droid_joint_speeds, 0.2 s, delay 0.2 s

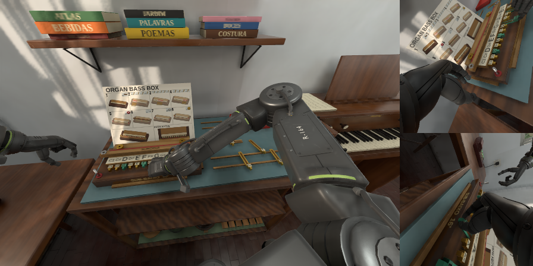R joints 103 34 -118 127 35 -46 37, 461 -20 70, 48 -13 -87, 27 96 0, 3, tips 12 28 104, 14 49 105, 6 37 57, -8 33 51, -18 33 47. L joints 102 56 -103 80 118 -57 -36, 593 272 152, 0 0 -100, -60 80 0, 32, tips 12 -17 104, 20 -62 105, 5 -61 105, -8 -34 55, -18 -32 50. Torso joints 620. Base. Head -24 40. Camera 132 -34 520, 70 -31 -64, -41 -91 0

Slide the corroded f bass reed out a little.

[0.06, 0.01, 0.02, 0.02, 0.09, 0.00, -0.03, 0.90, 0.000, 0.000, 0.000, -0.001, 0.011, 0.000, 0.000, 0.000, 0.000, 0.000, 0.000, 0.005, 0.000, 0.000, 0.000, 0.00, 0.00, 0.00, 0.00, 0.00, 0.00, 0.00, 0.61, 0.000, 0.000, 0.000, 0.000, 0.000, 0.000, 0.000, 0.000, 0.000, 0.000, 0.000, 0.000, 0.000, 0.000, 0.000, 0.000, 0.000, 0.000, 0.00, 0.00, 0.00]
